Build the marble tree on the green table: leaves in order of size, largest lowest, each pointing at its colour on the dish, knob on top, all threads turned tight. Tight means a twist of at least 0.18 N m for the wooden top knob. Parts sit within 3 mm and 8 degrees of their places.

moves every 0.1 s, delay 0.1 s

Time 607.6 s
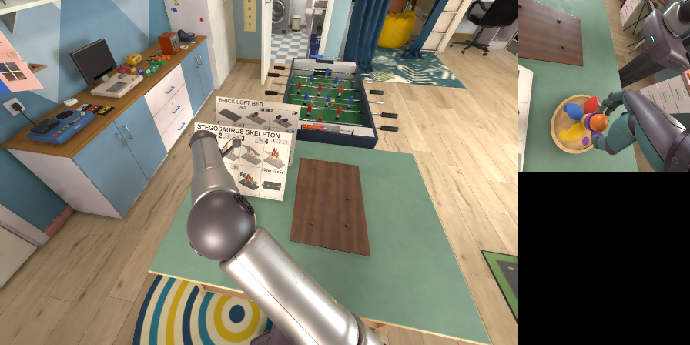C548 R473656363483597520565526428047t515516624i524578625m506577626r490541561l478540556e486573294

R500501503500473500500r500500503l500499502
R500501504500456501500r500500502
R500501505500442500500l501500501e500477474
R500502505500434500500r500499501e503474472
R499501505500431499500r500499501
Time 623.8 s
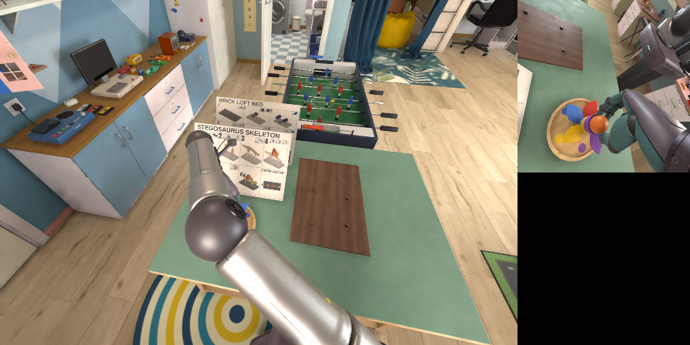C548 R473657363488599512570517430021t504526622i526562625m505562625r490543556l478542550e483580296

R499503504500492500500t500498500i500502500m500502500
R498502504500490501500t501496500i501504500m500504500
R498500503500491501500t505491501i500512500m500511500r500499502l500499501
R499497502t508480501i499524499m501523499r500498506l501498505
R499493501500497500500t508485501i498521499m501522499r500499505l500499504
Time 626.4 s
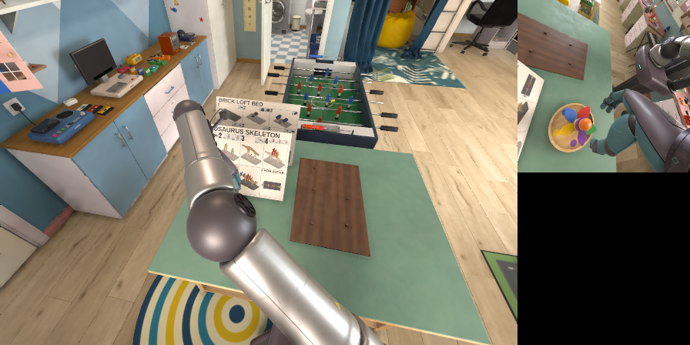C548 R473632363486598511578518440058t515510624i524583625m506584625r490541566l479539560e486571292

R499510503499487499500t501510500i499495500m500496500r500500499l500500499
R499516503499481498500t500501500i500499500m500500501r500499500l501500500
R499521503499477499500t501510499i500494500m500495499r500500499l500500499
R499526503499475498500t500497500i500501500m500499500r500500501l500500501
R499529503499475498500
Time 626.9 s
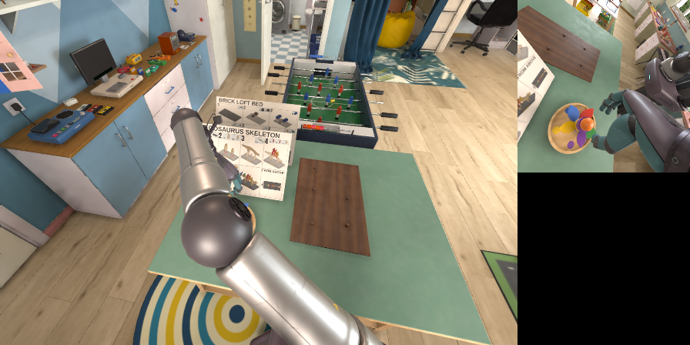C548 R473636363486599507588516456048t515517624i524579625m506580625r490540566l479539559e485571291

R499531503500475498500
R498531502500474498500t500501500i500500501
R498531502500474498500t500509500i500496500m500497500r500500499l500500499
R498530502500474498500t500502500i500497500m500498500
R499527502500475498500t500510499i500494499m500494499r500500498e493494481
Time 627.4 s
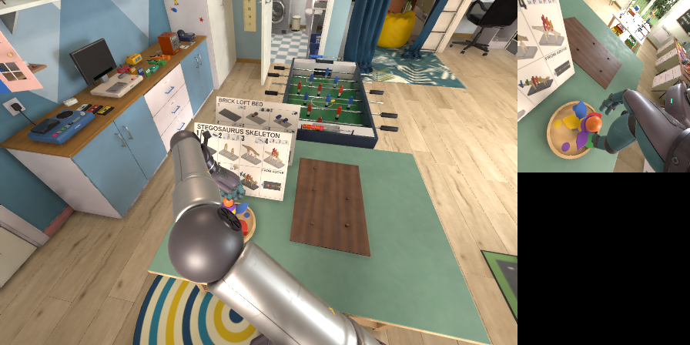C548 R473649364487599501599513493044t515519624i523578625m506578625r490540566l478539560e482571286

R498523502500475498500t500503500i500495500m500495500r500500501l501500500
R499517502500477498500i500495500m500496500r500500501
R499512502500479498500t500501501i500496501m500496501
R499507502500485499500t500502500i500496500m500496500
R499504502500491499500t500504500i500495500m500495500
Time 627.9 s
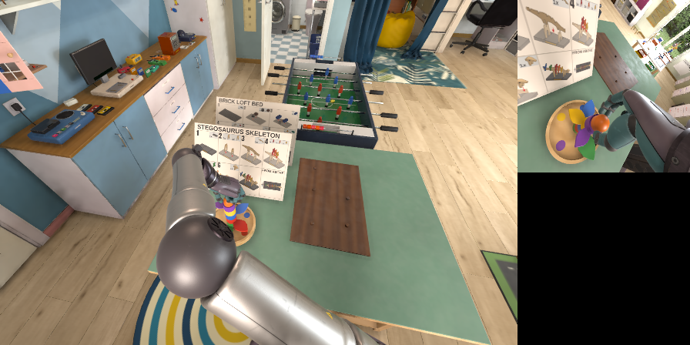C548 R473657364490599497596511526033t515523624i524571626m506571625r490540566l479539559e480571281

Rt499500500i500494500m500495500
R499502502500498500500i500499500m500498500
Rt501516496i499493498m500494498r500500499l500500499
Rt503532489i498486495m500487494r500500497l500500498
Rt505542481i498479492m499481491l501500497
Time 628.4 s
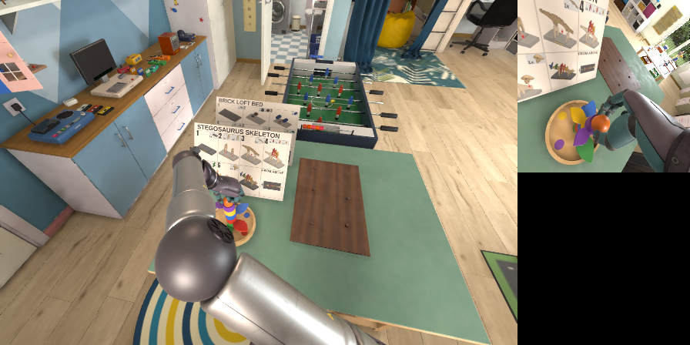C548 R473657364490599496594511532027t515525624i523567625m506567625r490540565l479539559e480570280

Rr500500497
R499502502500504500500t505541481i497478492m499480491r500500497l501500497
R499502501500509500500r500500497
R500503501500517500500m501480491r500500497l500500498
R500503500500524500500r500500497l500500498
